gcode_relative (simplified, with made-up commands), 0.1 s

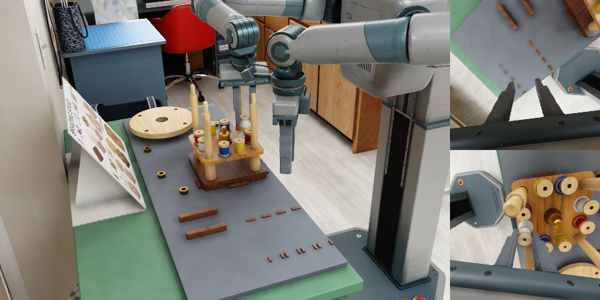R 494 8 160, -4 -13 -99, 96 -27 0, 29. L 525 366 213, 0 0 -100, -51 -86 0, 45. Base. Camera 917 1204 749, -25 -84 -48, -95 31 -5

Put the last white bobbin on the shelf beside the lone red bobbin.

T1 G91 G1 X0.4 Y0.1 Z-2.0 A0.0 B0.0 C0.0 S23.0
